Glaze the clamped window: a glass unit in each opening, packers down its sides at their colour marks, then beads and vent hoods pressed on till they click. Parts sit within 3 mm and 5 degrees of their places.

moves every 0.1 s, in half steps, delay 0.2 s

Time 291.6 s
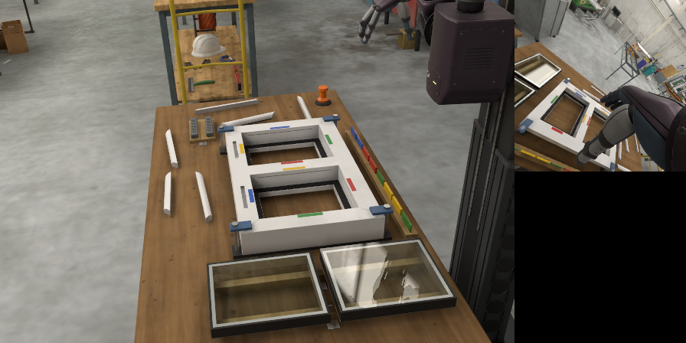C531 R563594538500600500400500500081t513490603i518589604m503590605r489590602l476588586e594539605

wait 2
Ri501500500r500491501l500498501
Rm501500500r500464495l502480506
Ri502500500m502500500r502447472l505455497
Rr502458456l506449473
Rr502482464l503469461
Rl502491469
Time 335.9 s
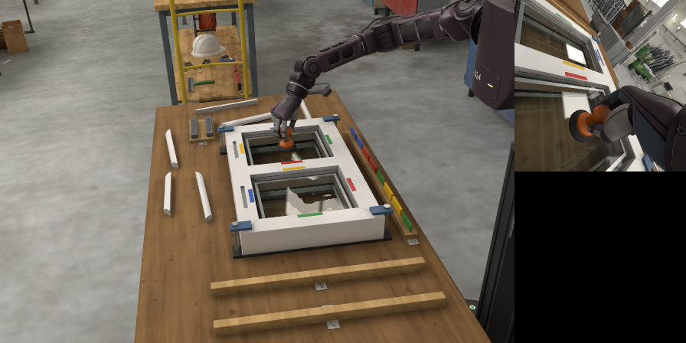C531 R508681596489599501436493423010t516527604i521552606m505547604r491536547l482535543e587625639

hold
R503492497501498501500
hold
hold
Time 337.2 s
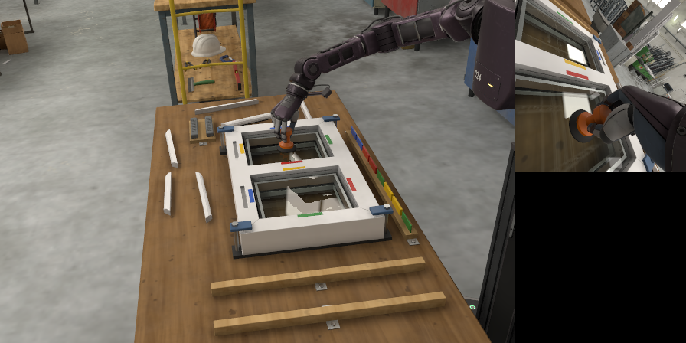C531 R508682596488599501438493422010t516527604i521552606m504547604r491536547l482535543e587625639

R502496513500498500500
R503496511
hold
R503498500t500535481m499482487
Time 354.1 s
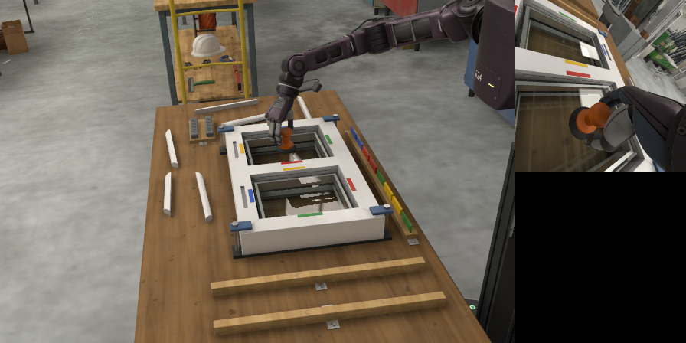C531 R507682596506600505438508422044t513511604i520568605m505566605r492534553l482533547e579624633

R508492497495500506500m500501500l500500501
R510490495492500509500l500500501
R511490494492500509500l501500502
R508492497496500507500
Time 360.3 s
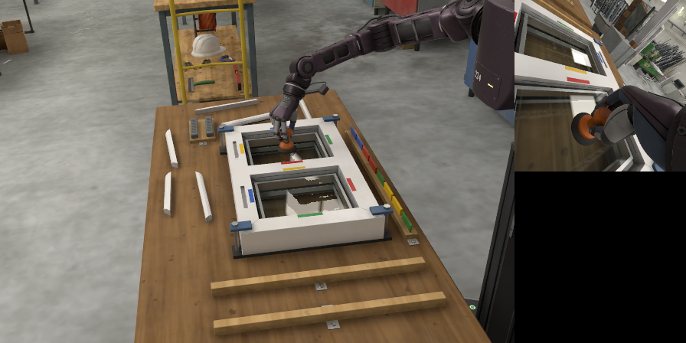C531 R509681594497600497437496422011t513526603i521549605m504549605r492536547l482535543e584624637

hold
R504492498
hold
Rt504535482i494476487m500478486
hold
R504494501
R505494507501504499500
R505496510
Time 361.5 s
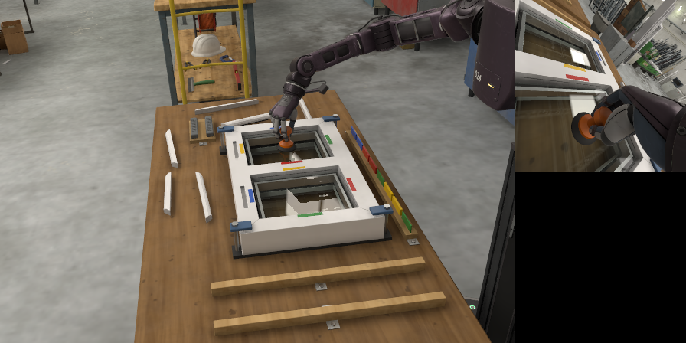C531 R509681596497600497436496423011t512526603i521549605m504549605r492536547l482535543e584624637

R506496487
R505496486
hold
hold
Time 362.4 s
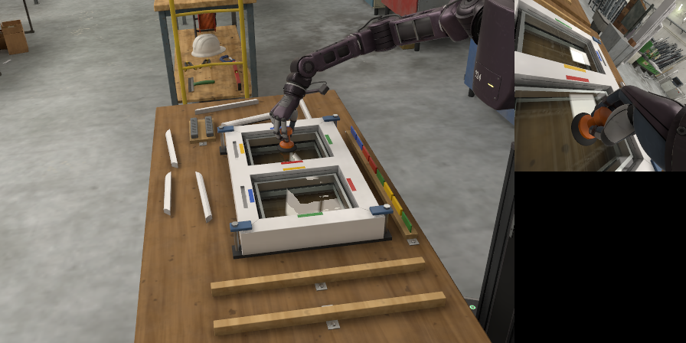C531 R509681595498600498436497424011t512525603i521548605m504549605r492536547l482535543e584624637

R501516493520498480500
R499518492527500476500
R499518492530500473500
R498518490531500471500
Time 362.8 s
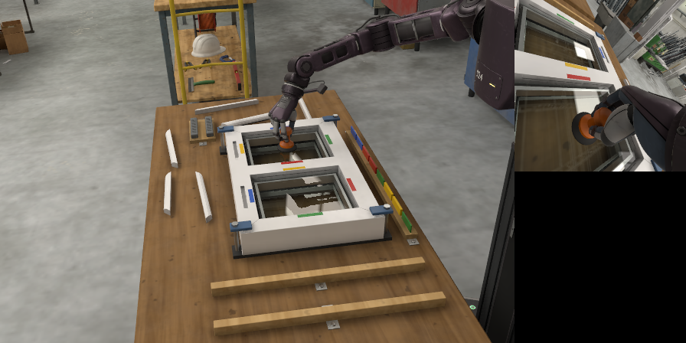C531 R508681594504600506436508424011t512524603i521547605m504549604r492536547l482535543e579623633

R497516489531500471500
R498516490528500474500
R501518493524498479500
hold
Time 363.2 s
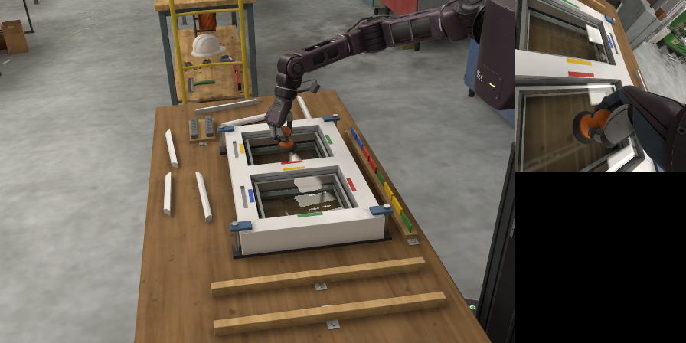C531 R507681593520595525439532428012t511523603i520546604m504548604r492536547l482535543e571621625

R507518501508500491500t507539479i496483491m500481489
hold
hold
Rt505535483i497483492m500482491
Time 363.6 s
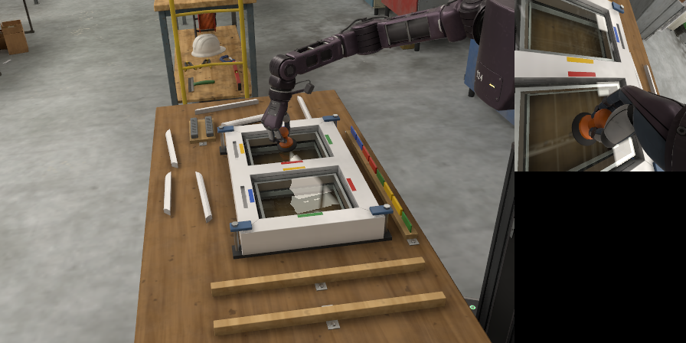C531 R507681592524592530440538430011t512523603i520546604m504548604r492536547l482535543e568620622

Rt503531487i497485493m500484492
Rt502527490i498486494m500486493
Rt502525491i499487494m500487493
R506512505t502523492i499489495m501488494
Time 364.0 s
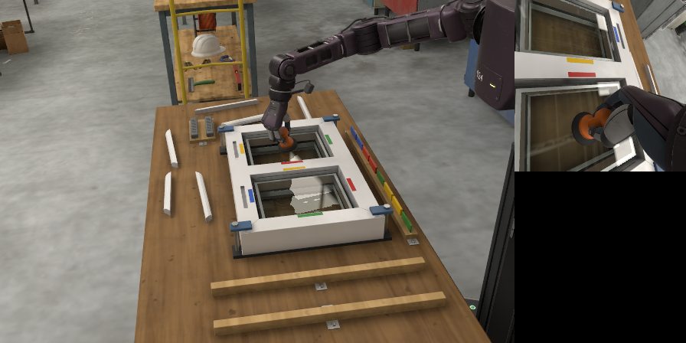C531 R507681592525592530440539430012t512523603i519548605m504549605r492536547l482535543e568620622

R504504504t502522493i499489496m502489495
R506492502t501521493i498490496
R507478501t501520494
R507452501e498470511
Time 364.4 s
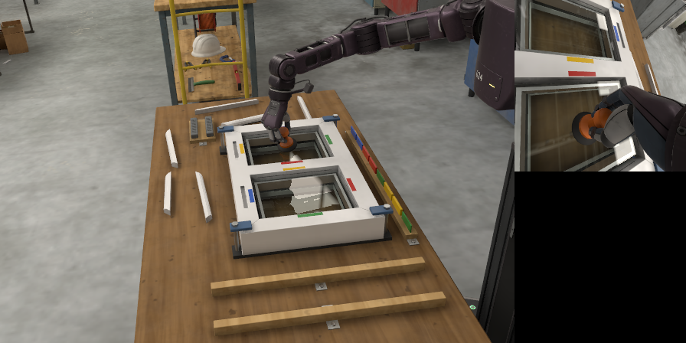C531 R507680593525592530441540430012t512524603i521548605m505550605r492536547l482535543e568620622

R507432507500504500500t501512498i497493498m500490496e504460522
R518440543497524503500t501513497m500490495e530464551
R532462587493546507500t502515496i498491497m500489495e561476579
R542482618492558509500t502518495i498489496m501488494e582482589
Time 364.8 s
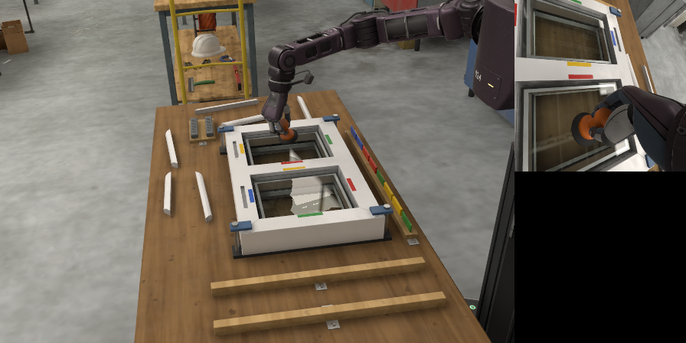C531 R508671594526592530439540431013t511523604i520549605m504550606r492536547l482535543e570614628

R544492622492562512500t502518494i498489495e588484581
R544498622494564513500e586478571
R543498621495564512500i497490496m499487494e587474561
R544498619497564513500
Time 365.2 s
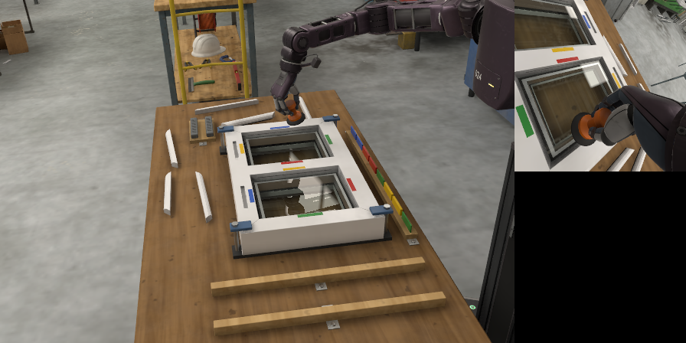C531 R515668616528595514415531459013t512523604i521548605m506550606r492536547l482535543e587610644

R544498619498564514500
R544498619501562514500
R544498619502564513500
R544498616502562513500
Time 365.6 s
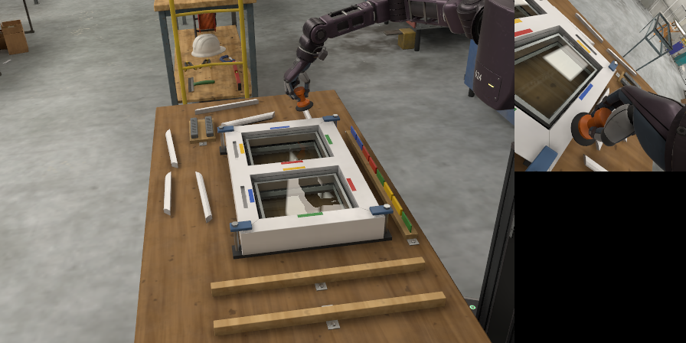C531 R524668640522598500402522499013t512524604i521548605m506550606r492536547l482535543e603604653

R544498616504564514500
R544498616506564514500
R545498618508564512500
R544500616509562511500
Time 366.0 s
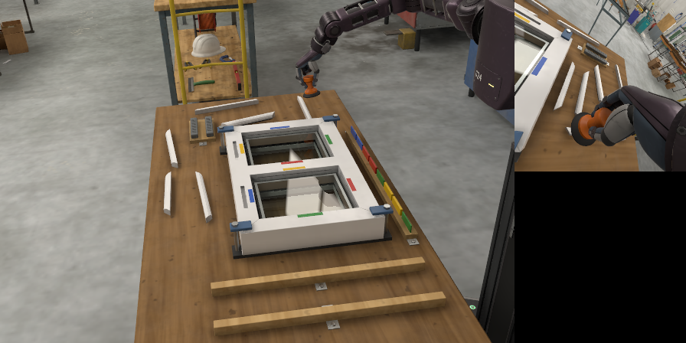C531 R532668664512599494410513541013t512524604i521548605m506550606r492536547l482535543e613599656

R542500615510562509500
R542504615512564508500t502517495m499487493
R542514609512562508500
R532546587510550506500
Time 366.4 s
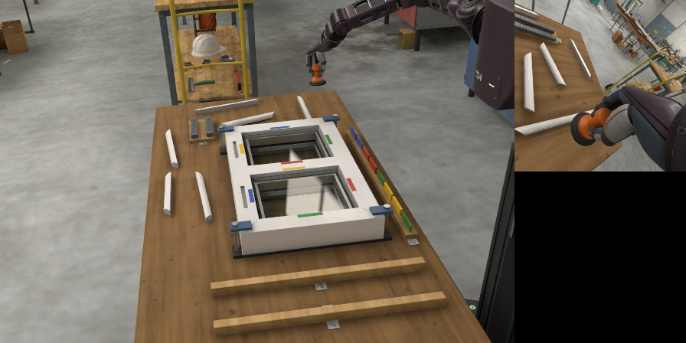C531 R541668691501600498439503579013t512524604i521548605m506550606r492536547l482535543e616598657

R520576558507534504500
R510588528506518500500
R503586508
R500576497
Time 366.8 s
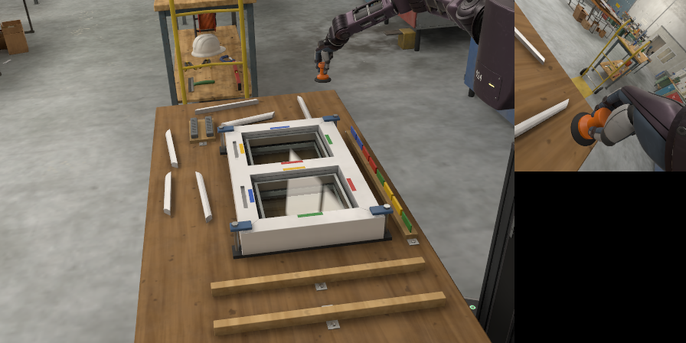C531 R546678704498600502461497592013t512523604i521548605m506550606r492536547l482535543e610605655

R500562494
R500536494
R501512496
hold
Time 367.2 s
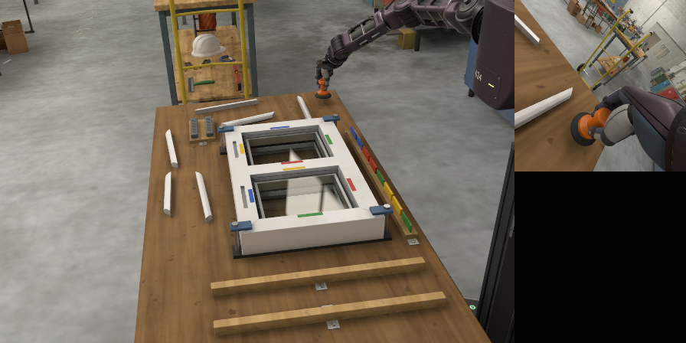C531 R546693705499600503462497593013t512523604i521548605m506550606r492536547l482535543e605613652

hold
hold
R501504496501500499500i497490496m499486492
R500512494504500496500
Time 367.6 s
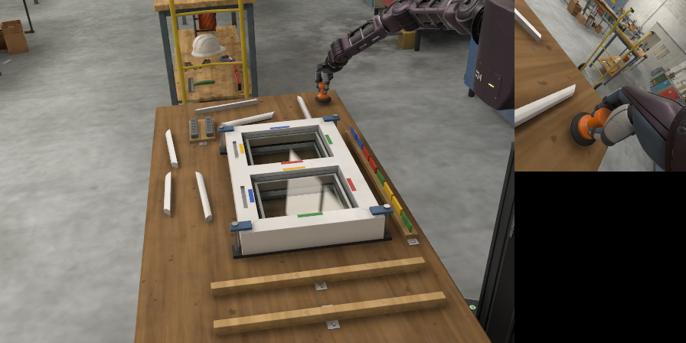C531 R546693705499600503462496593013t512523604i521548605m506550606r492536547l482535543e605613652

R498516493505500494500
R498514493507500495500
hold
R501502496
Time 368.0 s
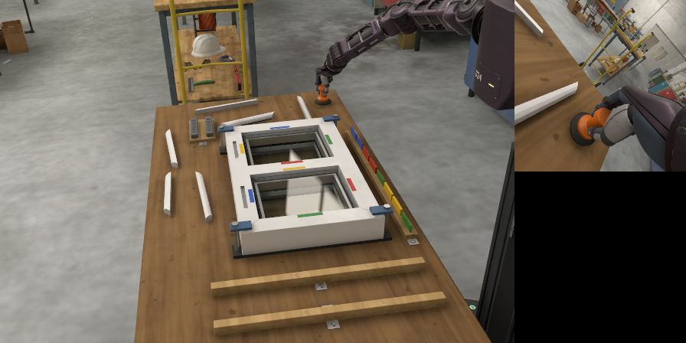C531 R546696704502600507462495592014t513523604i521548605m508550605r492536547l482535543e603616651

hold
hold
Rt501514496i498493497m497489494
Rt500505499i499498499m499496498
Rt500499500i500501500m501501500
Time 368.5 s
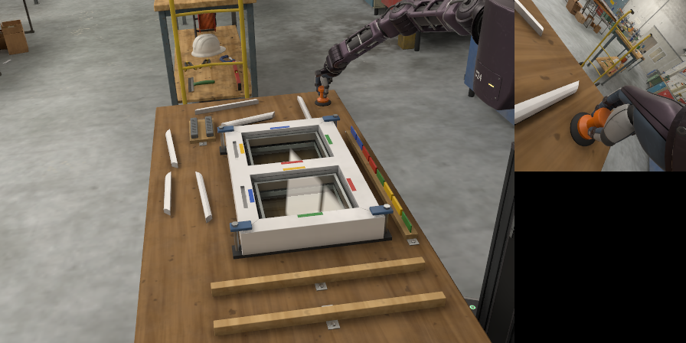C531 R546696704502600507462494592014t513523604i520548605m507550605r492536547l482535543e603616651

Rt500497500i500503500m501503500
Rt500495500i500504500m501505500
Rt500483500i500520500m501520499r500500503l500498502
Rt500487500i499519500m499518499r500499503l500499502
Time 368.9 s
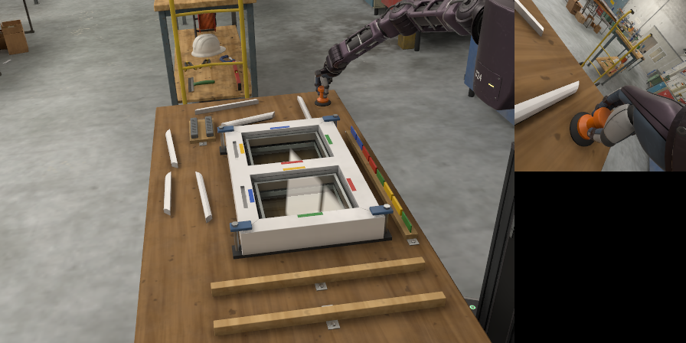C531 R546696704502600507462494592019t513520604i521551605m507552606r492536547l482535543e603616651

Rt500494500i499512499m498511499r500498506l500499503
Ri499503500m498502500r500500504
Rr500500503l501498503
R503496497t500501500r500500502l501499503
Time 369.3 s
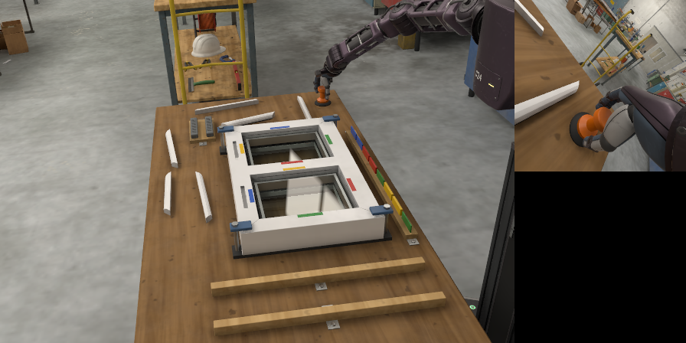C531 R546696704502600507462494592049t513508604i520569605m507570605r492534552l481534546e603616651

R504480498492500503500m499500500r500499502l501499502
R506458500485498505500l500500502
R504434498r500500501
R504420490493496502500t500506500i500495499m500494500
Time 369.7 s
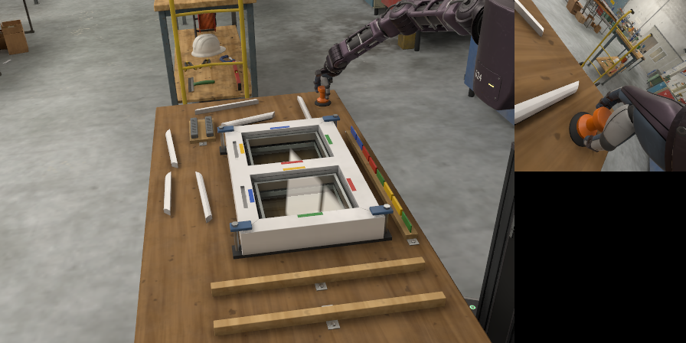C531 R546693704501600502462498593048t513509604i520569606m505569605r492534555l482532549e605613652

R509414460497482500500t500512500i500489499m500488500
R517420424500462500500t500512500i500488500m500488500
R529448386501442499500t500501500i500499500m500499500
R533478363500432500500t501507499i500497500m500497499r500500499l500500499e570438509
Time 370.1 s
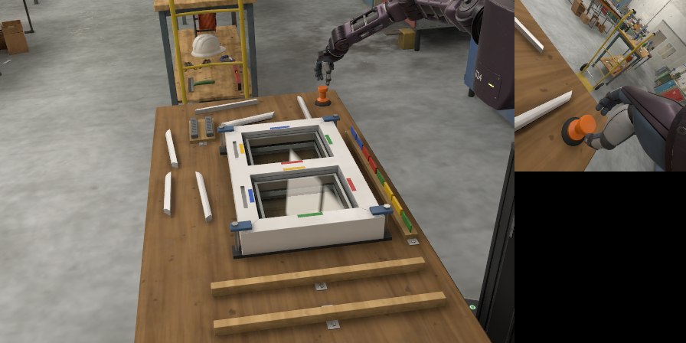C531 R547679700500600500455500589032t513517604i520562605m505561605r492534555l482533550e615600657

R534498356499428499500t500503500i500496500m500497500r500499500l500500501e558460504
R532502352497426500500i500496500r500500501l500500501
R532502352499424499500t500502500m500499500r500500501
R534502351499424499500t501511497i499495498m500495498r500501498l501501498
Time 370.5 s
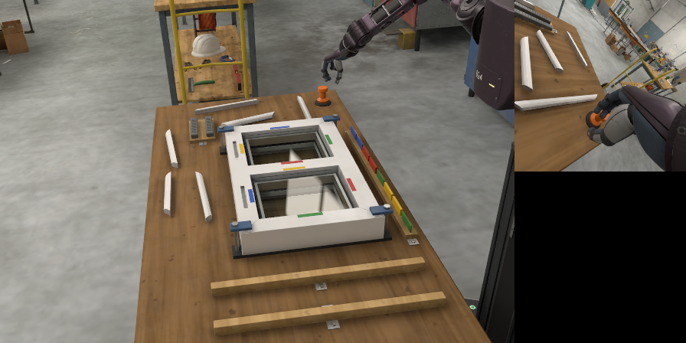C531 R554674671500600501417499555021t513523604i520556605m505556605r492533555l482533550e628590658

R534504351499424499500t500503499i500498499m500498499r500500499l500500499
R533512358497428500500t500508498i500495499m500495499r500500498l500500498
R527542379497438500500t499494501i501504501m500502501r500500501l500500501
R519572410499454499500t500502500i500500501m500499500r499500500l501500500
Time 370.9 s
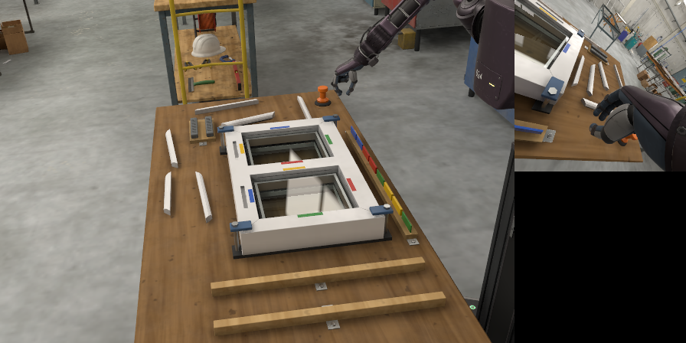C531 R560675646500600501401499514012t513529603i519553604m505553604r492534554l482533549e631587657

R510582447499474499500t500494502i500503501m500503501r500500501l500500501
R503568479499490499500r500500501
R501540493i500501500
hold
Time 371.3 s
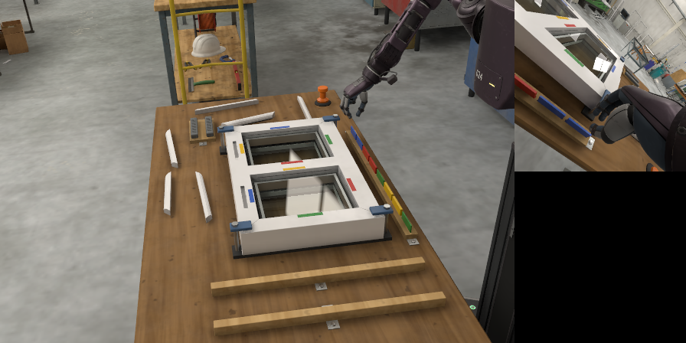C531 R563689631500600500401500487017t513525604i520555605m505554605r492534555l482533550e625596658

hold
hold
R500514500
R501530499500502500500
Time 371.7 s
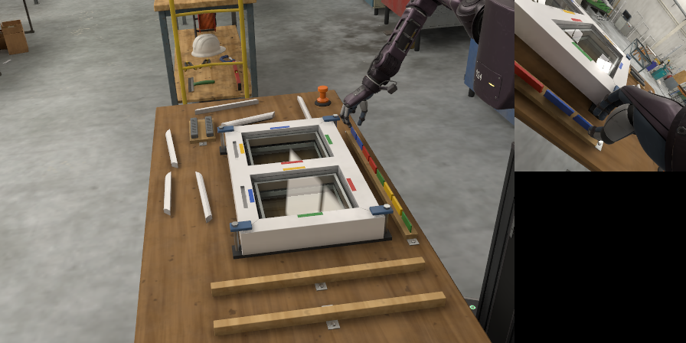C531 R563691631500600500401500487019t513524605i520555605m505555605r492534555l482533550e624597658

R501534499
R501526499
hold
R500504497
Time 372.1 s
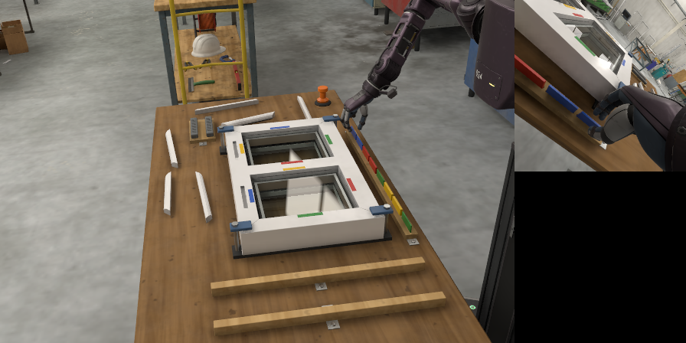C531 R563696631500600500401500488019t513524605i520555605m505555605r492534555l482533550e620600657

hold
Rt500505500i500496500m500496500
hold
Rt500505500i500496500m500496500
Rt500505500i500496500m500496500
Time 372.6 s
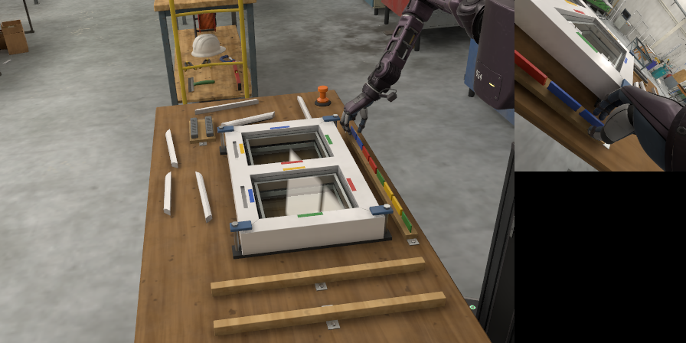C531 R563697631500600500401500488012t513527605i520552605m505552605r492534555l482533550e620600657

Rt500505500i500496500m500496500
Rt500505500i500495500m500495500
Rt499505500i500495500m500495500
Rt500502500i500497500m500499500
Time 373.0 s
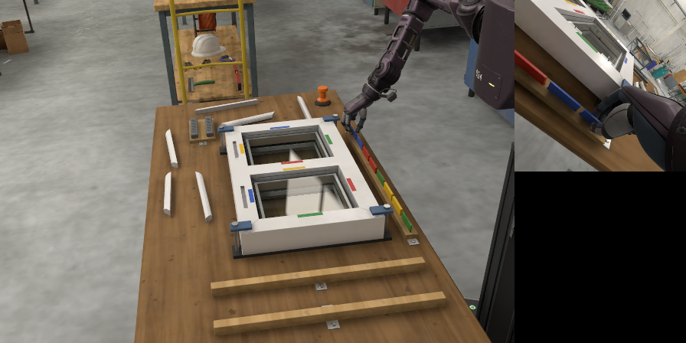C531 R563697631500600500401500488004t513532605i520548605m505548605r492534555l482533550e620600657

Rt500507497i499497498m500497498r500500499
Rt501514494i498495497m499494496r500500497l501500498
Rt502518491i498492496m499492495
Rt502517493
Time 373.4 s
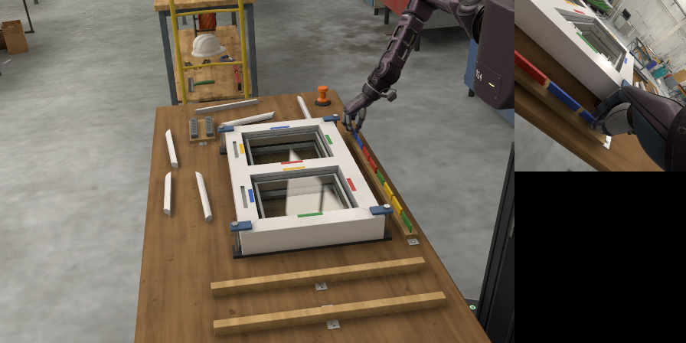C531 R563697631500600500401500488000t513534605i520547605m505547605r492534555l482533550e620600657

Rm500492496r500500498l501500498
Rr500500498
Rr500500498l500500498
hold
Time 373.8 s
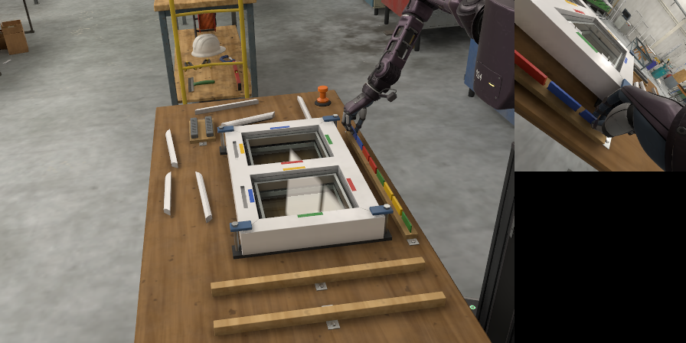C531 R563697631500600500401500488000t513535604i520547605m505547605r492534551l483533546e620600657

Rr500500498l500500498
R501496499
R501478499
R500454497r500501498l500501499
R500424497
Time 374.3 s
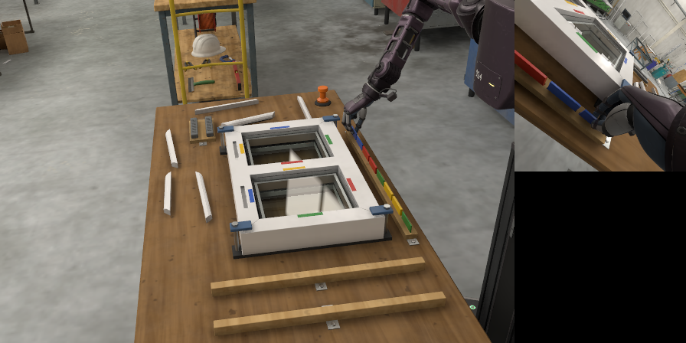C531 R563696631500600500401500488000t513535604i520547605m505547605r492534549l482533544e621599657

R497404495
R481394473
R461400444500500500500
R438436413r499501499l500501499
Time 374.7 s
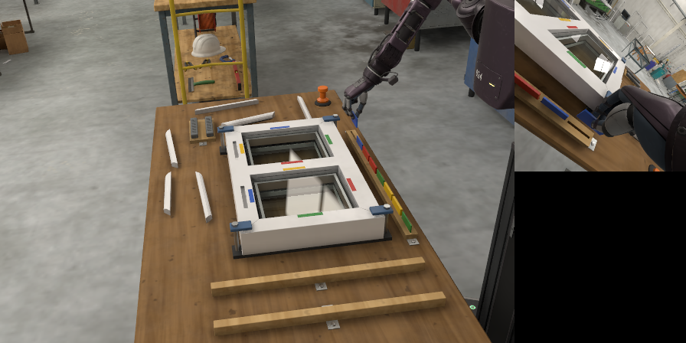C531 R561676628500600500401500488000t513535604i520547605m505547605r492534548l482534544e629590658

R423474394
R415496382
R414500380
R413500378
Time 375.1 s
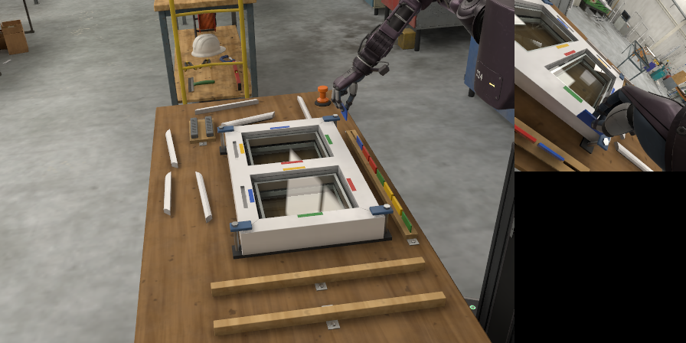C531 R549670610500600500401500488000t513535604i520547605m505547605r491535547l482535543e616599657

R415498379e379574443
R416498380
R416498380
R416500380
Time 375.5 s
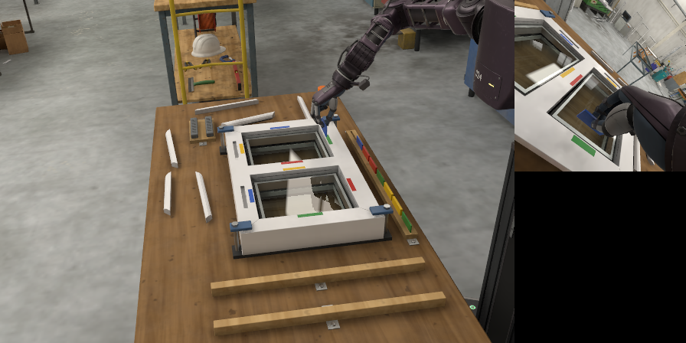C531 R532670587500600500401500488000t513535604i520547605m505547605r491535547l482535543e592614646

R416498380
R418498382
R418498379e419516383
R416500380e427506377
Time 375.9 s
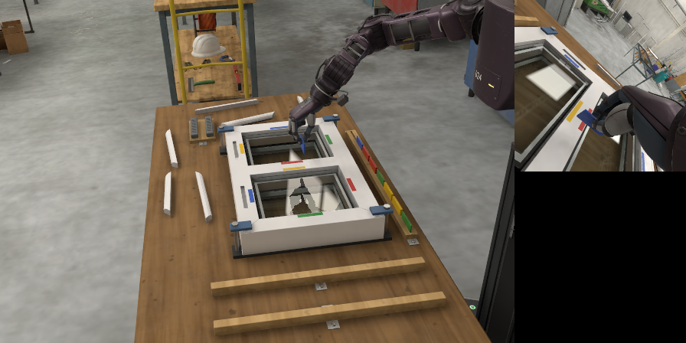C531 R515670563500600500401500488000t513535604i520547605m505547605r491535547l482535543e572622626

R419502383
R423516388
R430530401
R453548432
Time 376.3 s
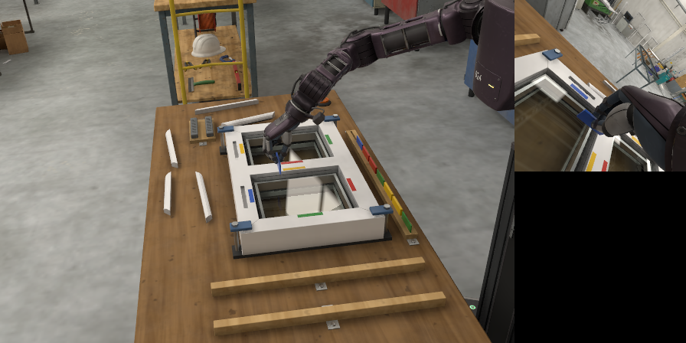C531 R498671540501600500401501488000t513535604i520547605m505547605r491535547l482535543e559624600

R478554467
R495540493
hold
hold
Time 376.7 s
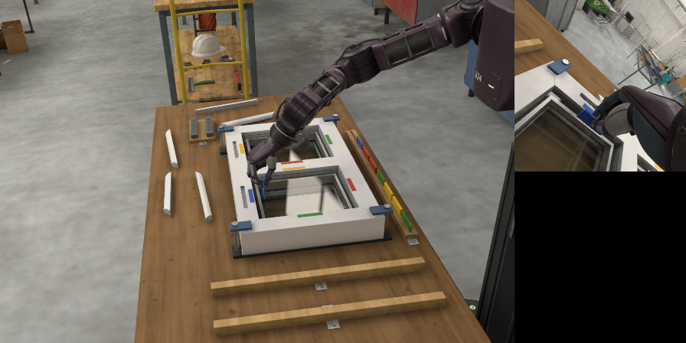C531 R492680531500600500401500488000t513535604i520547605m505547605r491535547l482535543e558627586

hold
R501500499
R496502499500500506500
R489504498499498513500
R483508495500498516500
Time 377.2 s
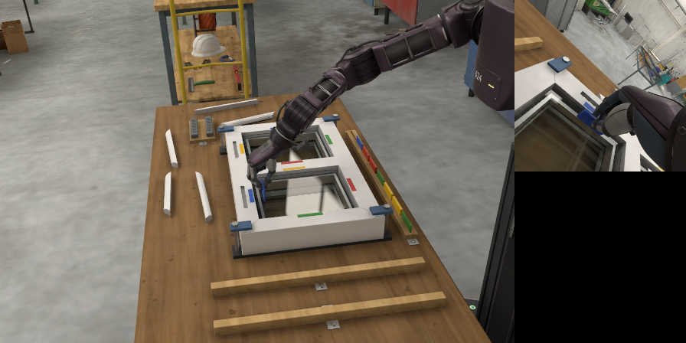C531 R492680531500600500401500488000t513535604i520547605m505547605r491535547l482535543e558627586

R483510495498498514500
R487512497499500510500
R493512499500500506500
R499510499
